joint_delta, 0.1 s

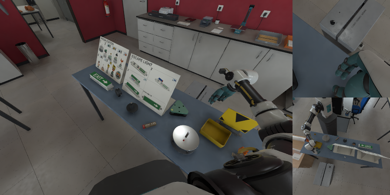R joints 10 64 77 71 -84 43, 381 -570 113, -17 59 -79, 58 -59 -57, 19, tips 15 29 125, 23 64 126, 6 64 125, -10 40 66, -21 39 60. Torso joints 433. Base. Camera 63 -32 674, 64 -19 -75, -30 -96 0

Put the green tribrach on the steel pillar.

R507493500490493502499t500501500i500499500m500500500r500500500l501499500 B514507537
